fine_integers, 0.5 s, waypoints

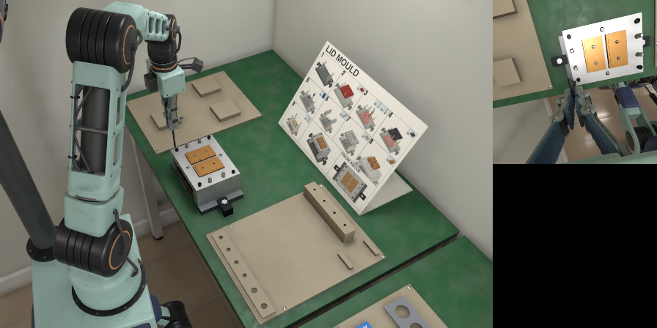R 260 414 179, 0 -1 -100, 22 -98 1, 4. Base. Camera 115 -566 1059, 23 64 -73, 94 -33 1
26047,41406,17903,31153,3494,-68,380,0,0,0

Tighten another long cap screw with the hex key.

25878,41382,17883,30472,7285,-25,1,4,-5,0
